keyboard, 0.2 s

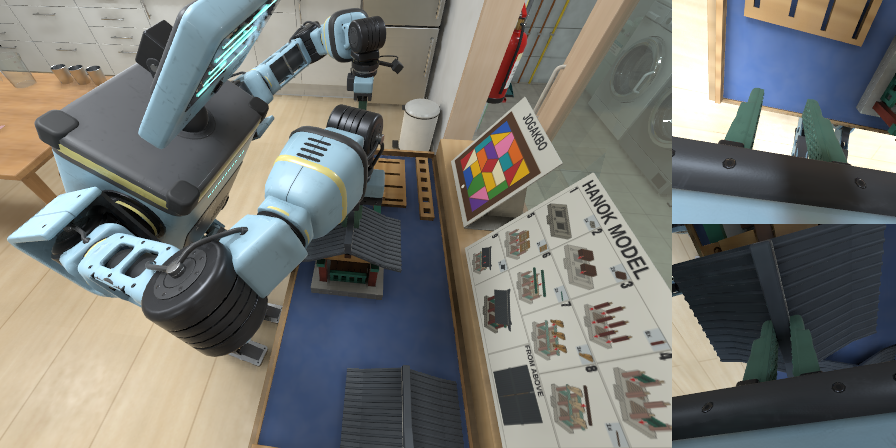R 26 476 411, 0 100 0, 99 0 -11, 14. L 72 473 811, 0 100 0, -12 0 -99, 39. Base. Camera 1506, -1 76 65, 100 1 0

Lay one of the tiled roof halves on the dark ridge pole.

R> f4 x14
